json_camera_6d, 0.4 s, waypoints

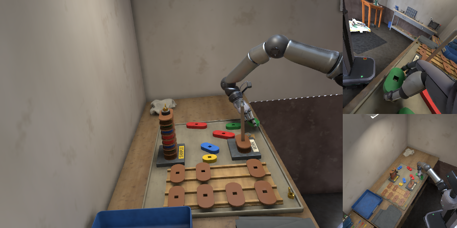R 363 32 1312, 51 79 34, 2 38 -92, 45, tips 12 0 105, 12 79 106, 5 37 57, -8 34 51. Base. Camera 622, -11 -92 -38
{"arm": {"position": [0.363, 0.032, 1.312], "rotation": [0.863, -0.475, -0.175, 0.024, 0.383, -0.923], "gripper": 0.045, "thumb": [0.012, 0.000, 0.105], "index": [0.012, 0.079, 0.106], "middle": [0.005, 0.037, 0.057], "ring": [-0.008, 0.034, 0.051]}, "base": [0.000, 0.000, 0.000]}

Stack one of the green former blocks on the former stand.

{"arm": {"position": [0.333, -0.047, 1.238], "rotation": [0.863, -0.453, -0.226, -0.041, 0.382, -0.923], "gripper": 0.031, "thumb": [0.012, 0.010, 0.106], "index": [0.013, 0.069, 0.107], "middle": [0.005, 0.037, 0.054], "ring": [-0.008, 0.034, 0.049]}, "base": [0.000, 0.000, 0.000]}
